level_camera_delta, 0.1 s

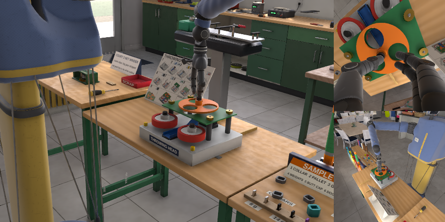R 161 556 1692, 1 100 -5, -11 5 99, 29, tips 0 -26 174, 15 25 178, -15 25 178. Base. Camera 1548, 1 36 93, 100 -3 0

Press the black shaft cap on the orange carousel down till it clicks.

R500510501505500501528t500480505i500515500m500515500 B500500500
